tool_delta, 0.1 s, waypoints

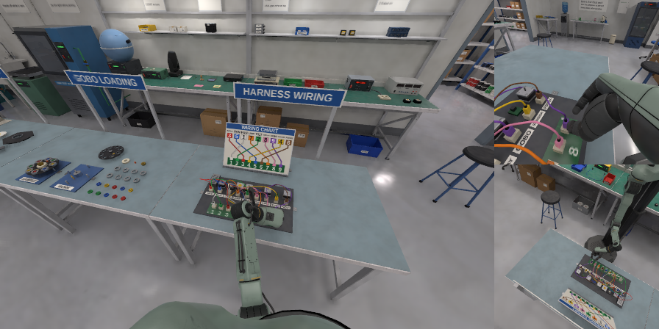R 134 779 484, 14 86 49, 97 -1 -25, 6, tips 20 38 148, 21 75 150, 8 52 89, -13 48 79. Base. Head 46 42. Camera 1660, 0 67 74, 100 0 0

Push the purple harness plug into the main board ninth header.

R497503511500501500499t500501500i500500500m500500499r500501499 B500500500 E499500
